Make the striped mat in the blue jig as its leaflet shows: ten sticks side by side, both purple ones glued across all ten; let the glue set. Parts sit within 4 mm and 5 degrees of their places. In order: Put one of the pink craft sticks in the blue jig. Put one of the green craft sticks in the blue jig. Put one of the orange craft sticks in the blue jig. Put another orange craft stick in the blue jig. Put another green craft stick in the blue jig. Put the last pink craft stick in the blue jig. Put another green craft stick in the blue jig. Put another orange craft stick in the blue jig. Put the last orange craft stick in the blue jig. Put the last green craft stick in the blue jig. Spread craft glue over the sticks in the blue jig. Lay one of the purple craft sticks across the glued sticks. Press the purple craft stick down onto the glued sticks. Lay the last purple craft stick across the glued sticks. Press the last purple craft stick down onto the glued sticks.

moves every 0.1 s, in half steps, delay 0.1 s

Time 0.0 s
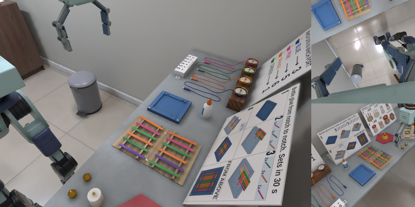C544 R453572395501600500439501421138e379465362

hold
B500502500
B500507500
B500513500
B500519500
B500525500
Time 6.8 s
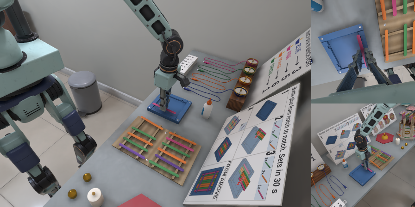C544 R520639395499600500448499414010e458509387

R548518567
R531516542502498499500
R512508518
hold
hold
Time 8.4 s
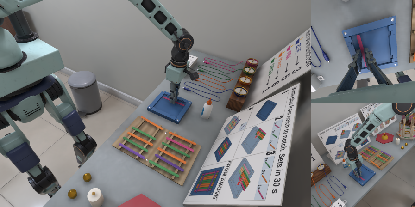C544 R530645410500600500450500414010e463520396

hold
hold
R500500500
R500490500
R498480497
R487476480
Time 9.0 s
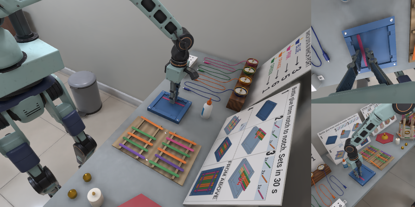C544 R530643410500600500450500414014e462519395

R472480459500502500500
R457488437
R447490422
R443494415
R444496417
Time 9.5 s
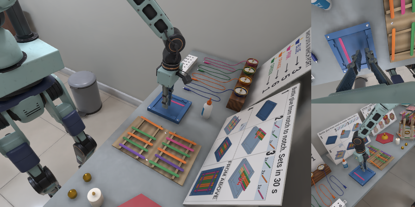C544 R519639395500600500449500414014e458509388

R444500417
R443500415
R441502417499502503500
R445504422
R452510433e482490452
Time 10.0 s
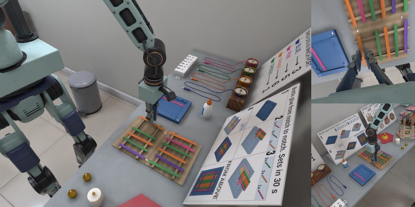C544 R504639372500600500448500414014e452500375

R464512450e488496460
R480508470500500500500e494498480
hold
hold
hold
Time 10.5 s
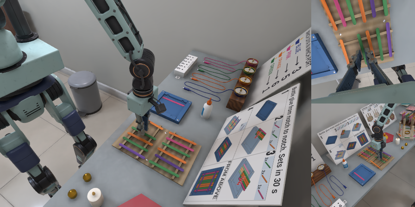C544 R498641363500600500448500414014e449499367

R500508500
R500514500500502500500
R500516500
R500516500
hold
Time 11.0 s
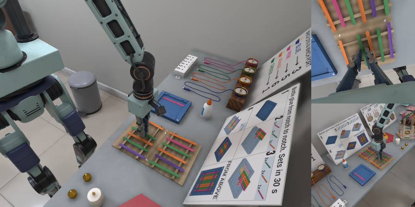C544 R498644363500600500448500415014e450500367

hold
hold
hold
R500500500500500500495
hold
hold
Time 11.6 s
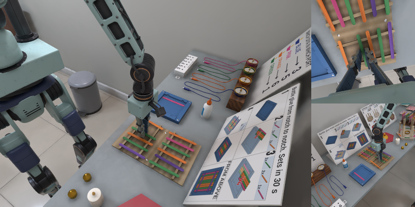C544 R498645363500600500448500415011e450501367

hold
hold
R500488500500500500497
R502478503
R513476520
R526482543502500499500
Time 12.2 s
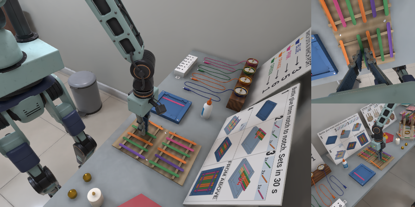C544 R498642364500600500448500415010e449500367

R541488561503498498506
R550492570505498497500
R554496577505500497500
R554500577505500497500
R555502578505498497500
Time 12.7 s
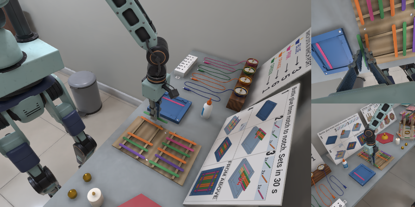C544 R510639381502600504448504415010e452501375

R553504578505498497500
R554506577505500497500
R552510576505500497500
R544514565504500495500
R534516550504500495500
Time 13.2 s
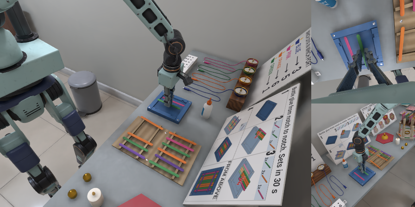C544 R525641404504600508449509415010e459512386

R520516525
R507516507
hold
hold
hold
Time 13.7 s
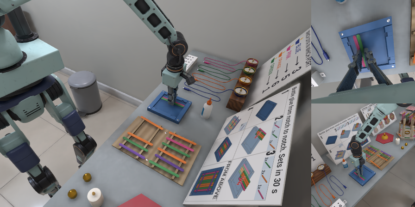C544 R528644407506599509449511415010e461515388

R500500500500500500510
R500502500500500500504
hold
R499502498
hold
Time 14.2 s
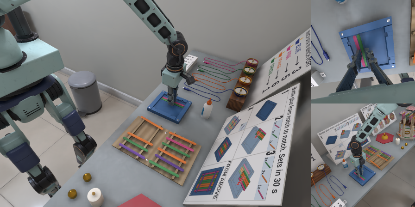C544 R528644407506599509449511415014e461515388

hold
R503500505
R508500516
R512500521
R507502514
R503496505
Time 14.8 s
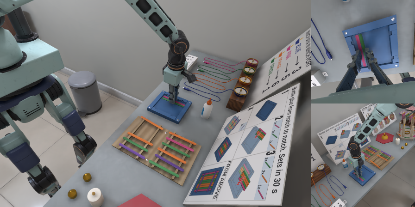C544 R530644410506599509449511415014e461516389

R501484502
R493476490498500501500
R480478470497502502500
R466486450497504502500
R456490435497506502500
